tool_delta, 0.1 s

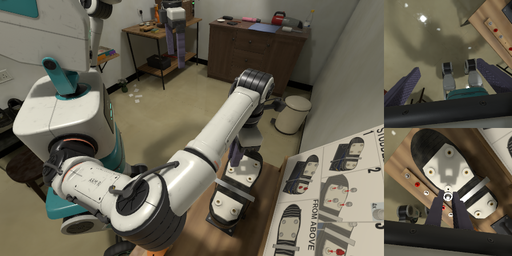R 128 448 320, 0 100 0, 10 0 -99, 18. L -64 273 677, 0 100 0, 36 0 -93, 128. Base. Camera 660, 0 70 72, 100 0 0

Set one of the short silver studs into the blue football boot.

R500501503500500499492 L500500500 B500500500
